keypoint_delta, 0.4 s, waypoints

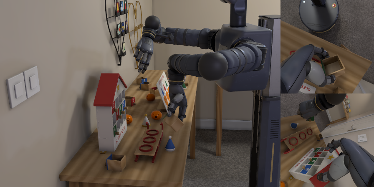R -11 355 1577, -42 91 -3, 7 0 -100, 73, tips 15 3 125, 24 90 126, 6 91 126, -10 41 66, -21 39 59. L 112 512 1341, -43 67 -60, -47 -73 -49, 45, tips 15 -16 124, 24 -76 125, 7 -76 125, -10 -43 56, -22 -42 51. Base. Camera 667, -1 29 96, 100 4 0

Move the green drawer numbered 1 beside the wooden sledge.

R500500501500500504501500495t500500500i500500500m500500500r500500500l500500499 L532516520464514553473488505t502482497i498509498m499510497r500500500l501501501 B500500500
